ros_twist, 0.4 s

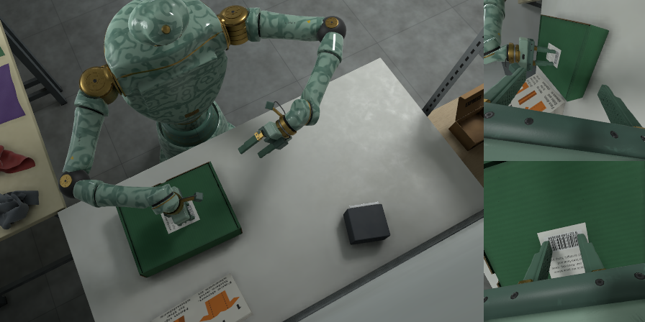R 521 -172 906, 1 20 -98, 100 -5 0, 40. L 480 96 1027, -3 -84 -54, 3 54 -84, 110. Base. Camera 938 -119 2210, -35 13 -93, 46 89 -5

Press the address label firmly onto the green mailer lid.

right_twist: {linear: {x: 0.000, y: 0.010, z: -0.023}, angular: {x: 0.00, y: 0.00, z: 0.00}}
right_gripper: {position: 0.040}
left_twist: {linear: {x: 0.000, y: 0.000, z: 0.000}, angular: {x: 0.00, y: 0.00, z: 0.00}}
left_gripper: {position: 0.110}
cmd_vel: {linear: {x: 0.000, y: 0.000}, angular: {z: 0.000}}
